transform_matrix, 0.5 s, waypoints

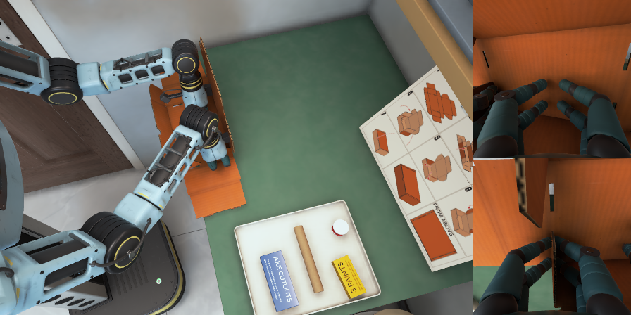R 501 12 20, 14 2 -99, 15 99 4, 0, tips 18 -4 130, 19 7 130, -19 7 129, -19 -5 129. L 497 145 20, -5 -25 -97, 17 95 -26, 16, tips 18 17 129, 19 -15 129, -19 -14 128, -19 16 128. Base. Camera 411 -405 901, 14 41 -90, 92 -40 -4
right matrix: -0.979 0.148 0.137 0.501 0.152 0.988 0.019 0.012 -0.133 0.039 -0.990 0.020; gripper: 0.000; thumb: 0.018 -0.004 0.130; index: 0.019 0.007 0.130; middle: -0.019 0.007 0.129; ring: -0.019 -0.005 0.129
left matrix: -0.984 0.170 -0.048 0.497 0.177 0.952 -0.251 0.145 0.003 -0.255 -0.967 0.020; gripper: 0.016; thumb: 0.018 0.017 0.129; index: 0.019 -0.015 0.129; middle: -0.019 -0.014 0.128; ring: -0.019 0.016 0.128
base: 0.000 0.000 0.000

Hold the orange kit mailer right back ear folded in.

right matrix: -0.981 0.148 0.123 0.500 0.151 0.988 0.016 0.010 -0.119 0.034 -0.992 0.011; thumb: 0.018 0.014 0.119; index: 0.019 -0.023 0.111; middle: -0.019 -0.021 0.112; ring: -0.019 0.021 0.112
left matrix: -0.984 0.169 -0.047 0.497 0.176 0.950 -0.257 0.145 0.001 -0.261 -0.965 0.018; gripper: 0.041; thumb: 0.018 0.032 0.132; index: 0.019 -0.026 0.131; middle: -0.019 -0.026 0.131; ring: -0.019 0.026 0.131
